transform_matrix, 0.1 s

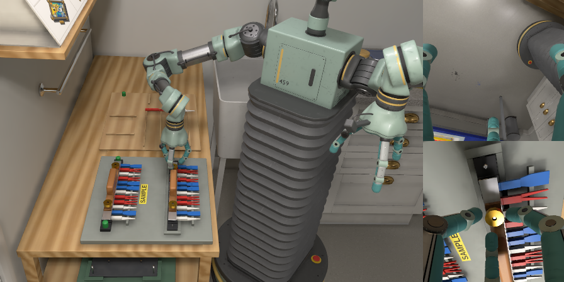R 418 -267 885, 0 -1 -100, 3 100 -1, 35, tips 0 -25 147, 23 13 147, -23 10 146. L 511 367 1260, 0 0 -100, 0 -100 0, 142, tips 0 82 147, 71 -41 147, -71 -41 147. Base. Camera 1352 494 1818, -69 -45 -57, -59 81 7
right matrix: -1.000 0.027 -0.002 0.418 0.027 1.000 -0.007 -0.267 0.002 -0.007 -1.000 0.885; gripper: 0.035; thumb: 0.000 -0.025 0.147; index: 0.023 0.013 0.147; middle: -0.023 0.010 0.146
left matrix: 1.000 0.000 -0.002 0.511 0.000 -1.000 -0.001 0.367 -0.002 0.001 -1.000 1.260; gripper: 0.142; thumb: 0.000 0.082 0.147; index: 0.071 -0.041 0.147; middle: -0.071 -0.041 0.147
base: 0.000 0.000 0.000

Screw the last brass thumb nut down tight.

right matrix: -0.809 -0.588 -0.002 0.418 -0.588 0.809 -0.003 -0.267 0.003 -0.001 -1.000 0.885; gripper: 0.032; thumb: 0.000 -0.024 0.147; index: 0.021 0.012 0.147; middle: -0.020 0.012 0.147
left matrix: 1.000 0.000 -0.001 0.511 0.000 -1.000 -0.001 0.367 -0.001 0.001 -1.000 1.260
